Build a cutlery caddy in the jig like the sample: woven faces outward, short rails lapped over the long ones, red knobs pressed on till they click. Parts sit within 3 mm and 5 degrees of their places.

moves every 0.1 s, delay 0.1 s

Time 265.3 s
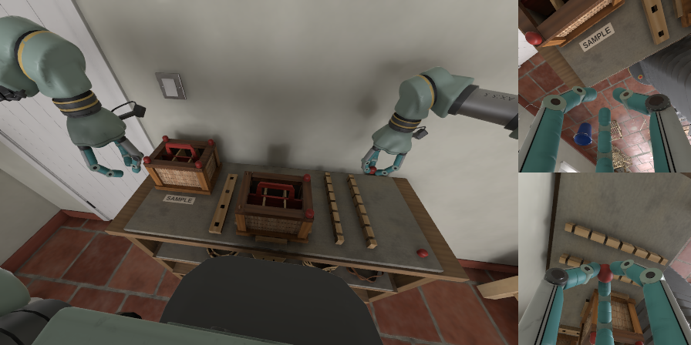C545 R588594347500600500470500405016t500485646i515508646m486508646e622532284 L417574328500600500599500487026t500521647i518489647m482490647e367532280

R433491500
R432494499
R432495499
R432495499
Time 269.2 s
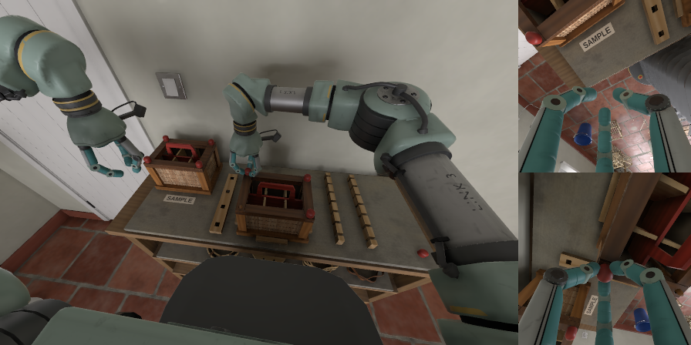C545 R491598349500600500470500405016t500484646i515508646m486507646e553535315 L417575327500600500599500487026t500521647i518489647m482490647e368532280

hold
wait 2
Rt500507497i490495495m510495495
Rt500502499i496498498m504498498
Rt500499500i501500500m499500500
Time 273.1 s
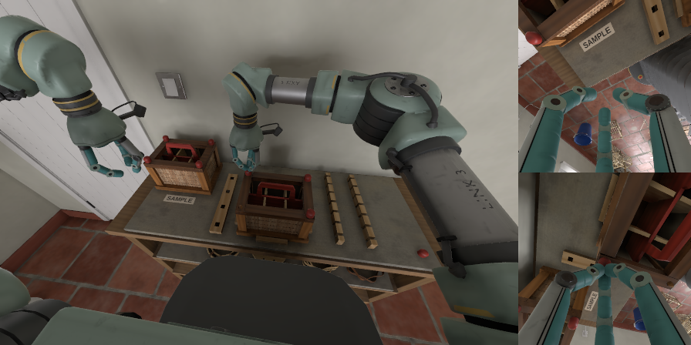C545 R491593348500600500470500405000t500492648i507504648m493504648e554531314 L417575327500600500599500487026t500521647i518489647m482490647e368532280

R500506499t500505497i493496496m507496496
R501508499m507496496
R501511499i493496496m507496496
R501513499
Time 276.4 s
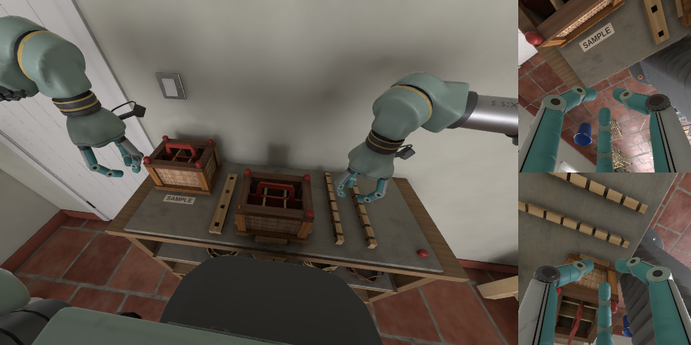C545 R565590320499600500470500405035t500475647i522513647m478512646e624529281 L416574328500600500599500487026t500521647i518489647m482490647e367532280

R566503473
R566504473
R566506473
R565510473
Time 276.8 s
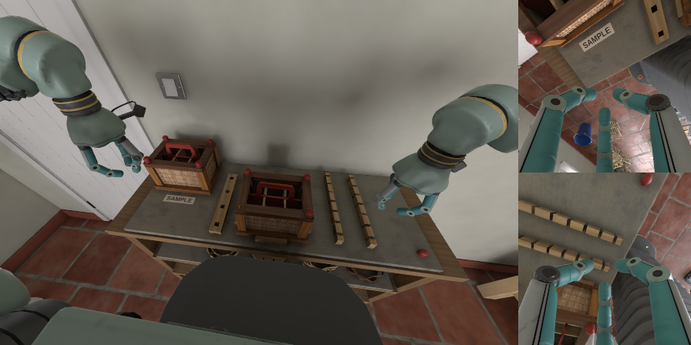C545 R587592311499600500470500405035t500475647i522513647m478512646e637533260 L416574328500600500599500487026t500521647i518489647m482490647e367532280

R564514474
R561522475
R557530477
R547541481
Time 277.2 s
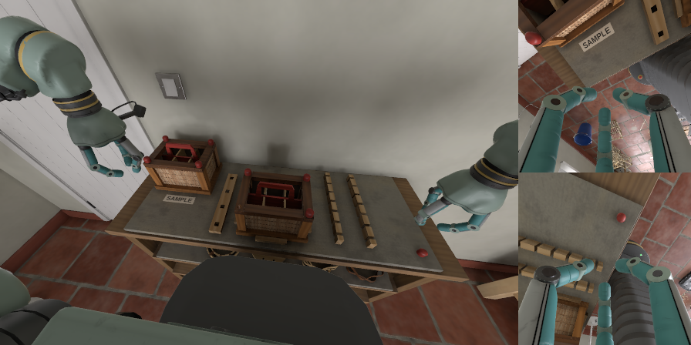C545 R609596302499600500470500405035t500475647i522513647m478512646e644541241 L416574328500600500599500487026t500521647i518489647m482490647e367532280

R536550485
R521553491
R510551495
R502539498
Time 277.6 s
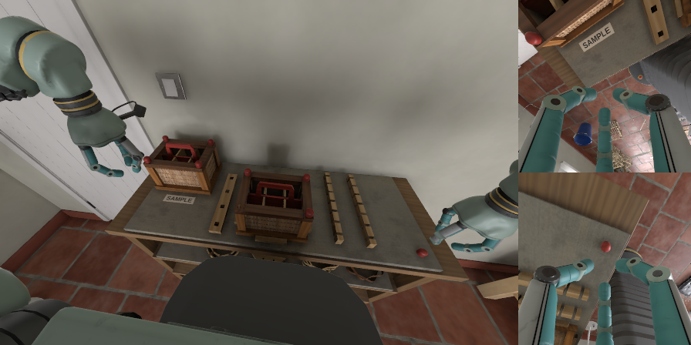C545 R623612297499600500470499405035t500475647i522513647m478513646e645549231 L416574328500600500599500487026t500521647i518489647m482490647e367532281

R499527498
R499513499
hold
hold
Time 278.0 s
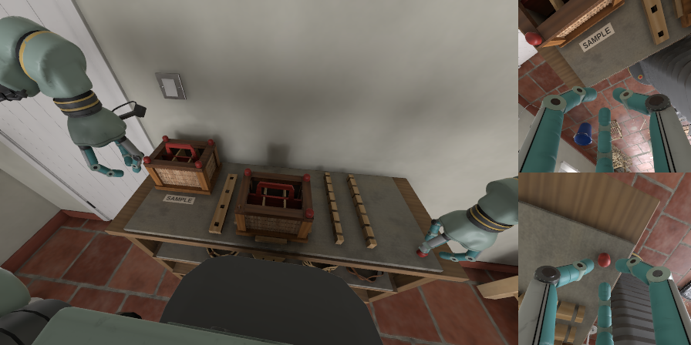C545 R624624297500600500470500404035t500475647i522513647m478513646e646551231 L417574328500600500599500487026t500521647i518489647m482490647e367532281

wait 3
R499498500
R498498500
hold
hold
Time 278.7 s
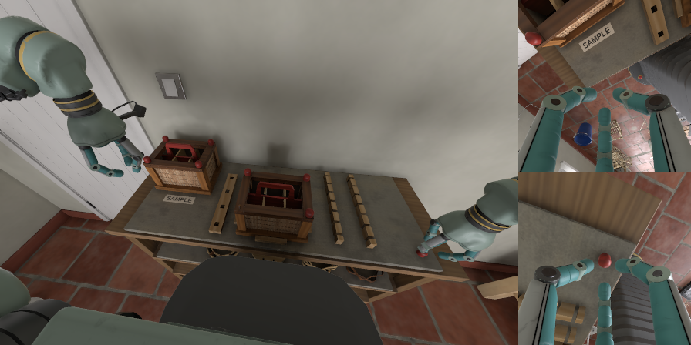C545 R623624297500600500470500405035t500475647i522513647m478513646e646551231 L416574328500600500599500487026t500521647i518489647m482490647e367532281

hold
R500504499
R500509499
R500517499
R500521499e499500508
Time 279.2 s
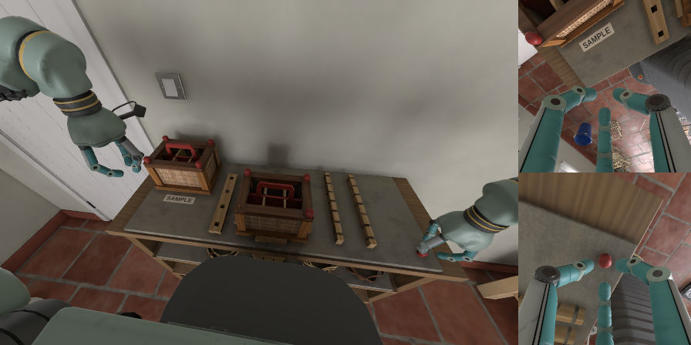C545 R623625297500600500470500405035t500475647i522513647m478513646e646551232 L417574328500600500599500487026t500521647i518489647m482490647e367532281

R500519499
R500514499
R500507499
R500503499
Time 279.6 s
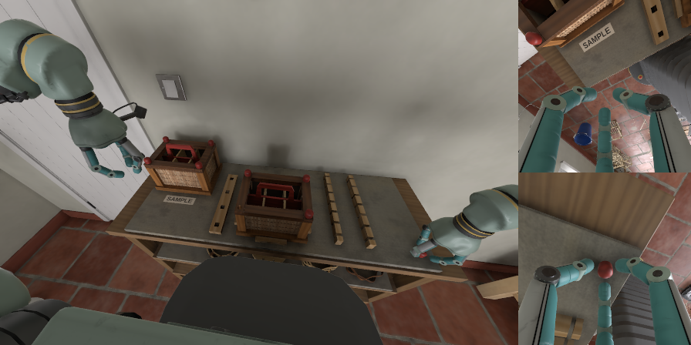C545 R623633297500600500470500405035t500475647i522513647m478513646e645552234 L416575328500600500599500487026t500521647i518489647m482490647e367532280

hold
hold
hold
Rt500505500i496497500m504498500
hold
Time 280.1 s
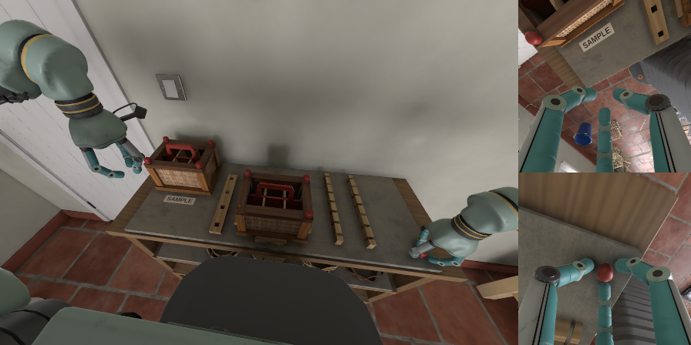C545 R623634297500600500470500405034t500475647i522513647m478512646e645552234 L416575328500600500599500487026t500521647i518489647m482490647e367532281

Rt500505500i495497500m504498500
Rt500505500i495497500m504498500
Rt500505500i495497500m504498500
Rt500505500i495497500m504498500
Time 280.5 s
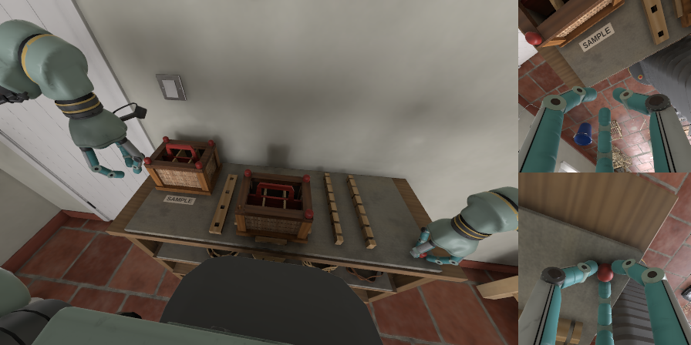C545 R623634297500600500470500405022t500481647i516509647m483510646e645552234 L416575328500600500599500487026t500521647i518489647m482490647e367532281

Rt500505500i495497500m504497500
Rt500503498i495497497m504498498
Rt500507496i490494494m509495495
Rt500511494i485492491m514492492
Ri486492492
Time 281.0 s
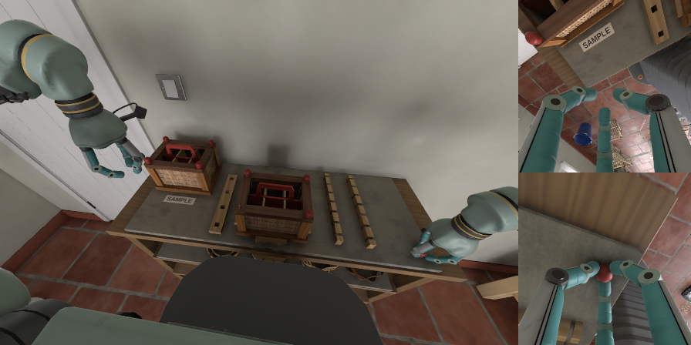C545 R623634297500600500470500405018t500484647i514508647m484509647e645552234 L416575328500600500599500487026t500521647i518489647m482490647e367532281

hold
hold
R499491499
R500482499
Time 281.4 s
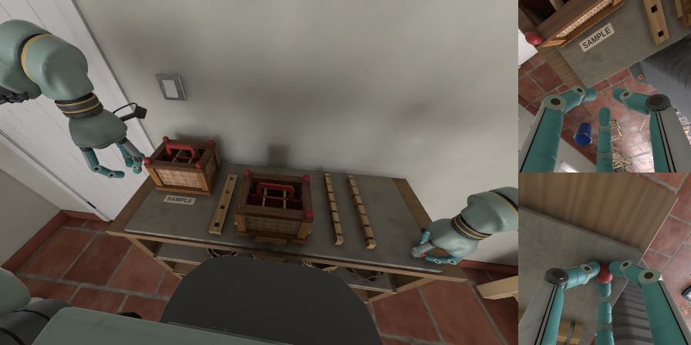C545 R623634297500600500470500405016t500484646i513508646m485509646e645552234 L416575328500600500599500487026t500521647i518489647m482490647e367532281

R500465499
R499451499
R493440500
R486437501
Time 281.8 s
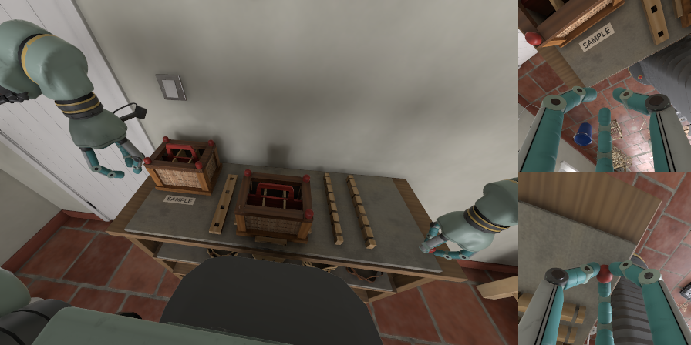C545 R623622297500600500470500405016t500484646i513508646m485509646e646551231 L416575328500600500599500487026t500521647i518489647m482490647e367532280

R472441503
R459448505e496477524
R446459507e494475535
R439469508e491473542
